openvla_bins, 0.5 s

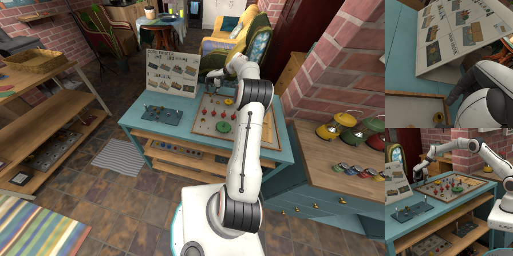R 143 -282 970, -3 59 81, -70 -59 41, 24, tips 22 35 177, 22 98 178, 9 61 105, -14 57 93, -30 55 84. Base. Head -6 51. Camera 645, 0 -62 -78

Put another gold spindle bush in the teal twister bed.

127 140 143 128 128 128 21 128 133 128 128 123 128 128 128 128 128 128 127 128 128 127 128 128 128 128 128
